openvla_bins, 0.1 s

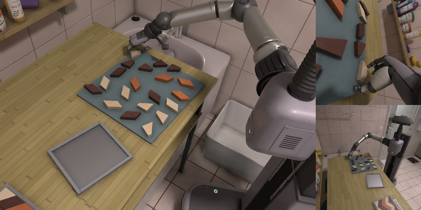R -92 -232 1250, -14 40 91, -98 10 -19, 38, tips 13 4 105, 13 72 106, 5 37 62, -9 34 55. Base. Camera 1618, 8 -66 -75

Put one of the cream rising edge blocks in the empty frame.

128 128 128 128 128 128 106 128 129 128 128 126 128 128 128 128 128 128 128 128 128 128
